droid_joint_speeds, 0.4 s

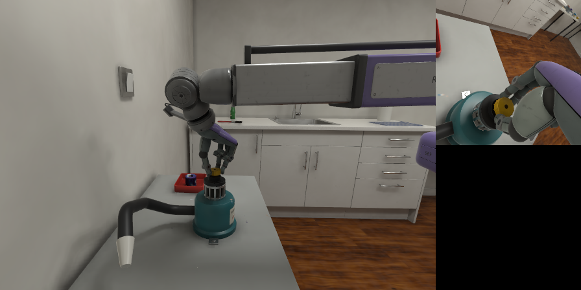R joints -12 88 200 -24 -112 133, 671 51 167, 3 4 -100, -58 -81 -5, 21, tips 15 29 122, 24 65 123, 6 65 122, -8 29 64, -17 31 57. Torso joints 699. Base. Camera 549 565 361, 21 -95 -23, -98 -22 1

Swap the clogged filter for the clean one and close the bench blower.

[-0.01, 0.00, -0.006, -0.03, 0.03, -0.07, 0.76, -0.010, -0.057, 0.020, 0.004, 0.031, 0.007, 0.001, 0.031, 0.009, -0.001, -0.001, 0.003, 0.000, 0.000, 0.000, 0.000, 0.000, 0.000, 0.000]
